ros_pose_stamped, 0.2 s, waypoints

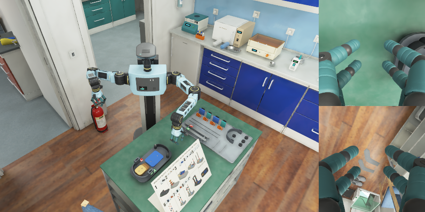R 252 -400 175, 0 0 -100, 26 97 0, 37, tips 19 -26 131, 19 27 131, -19 27 131, -19 -27 131. L 592 229 105, 6 7 -100, 77 -64 0, 33, tips 18 25 131, 19 -25 131, -19 -25 131, -19 25 131. Base. Camera 1554 98 1314, -74 0 -67, 0 100 -1
right_pose: {position: {x: 0.2518, y: -0.4001, z: 0.1745}, orientation: {x: -0.131, y: -0.991, z: -0.001, w: 0.001}}
right_gripper: {position: 0.0370}
right_thumb: {thumb_x: 0.0186, thumb_y: -0.0265, thumb_z: 0.1307}
right_index: {index_x: 0.0186, index_y: 0.0267, index_z: 0.1314}
right_middle: {middle_x: -0.0186, middle_y: 0.0267, middle_z: 0.1314}
right_ring: {ring_x: -0.0186, ring_y: -0.0268, ring_z: 0.1314}
left_pose: {position: {x: 0.5924, y: 0.2290, z: 0.1051}, orientation: {x: -0.905, y: -0.422, z: -0.042, w: 0.019}}
left_gripper: {position: 0.0333}
left_thumb: {thumb_x: 0.0184, thumb_y: 0.0248, thumb_z: 0.1306}
left_index: {index_x: 0.0186, index_y: -0.0247, index_z: 0.1311}
left_middle: {middle_x: -0.0186, middle_y: -0.0249, middle_z: 0.1311}
left_ring: {ring_x: -0.0186, ring_y: 0.0249, ring_z: 0.1306}
base: {forward: 0.0000, left: 0.0000, turn_left: 0.000}

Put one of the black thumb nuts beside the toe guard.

right_pose: {position: {x: 0.2518, y: -0.4003, z: 0.1745}, orientation: {x: -0.131, y: -0.991, z: 0.000, w: 0.001}}
right_gripper: {position: 0.0374}
right_thumb: {thumb_x: 0.0186, thumb_y: -0.0274, thumb_z: 0.1312}
right_ring: {ring_x: -0.0186, ring_y: -0.0267, ring_z: 0.1314}
left_pose: {position: {x: 0.5762, y: 0.3019, z: 0.1022}, orientation: {x: -0.896, y: -0.437, z: -0.067, w: 0.038}}
left_gripper: {position: 0.0334}
left_index: {index_x: 0.0186, index_y: -0.0248, index_z: 0.1310}
left_middle: {middle_x: -0.0186, middle_y: -0.0250, middle_z: 0.1310}
left_ring: {ring_x: -0.0186, ring_y: 0.0250, ring_z: 0.1306}
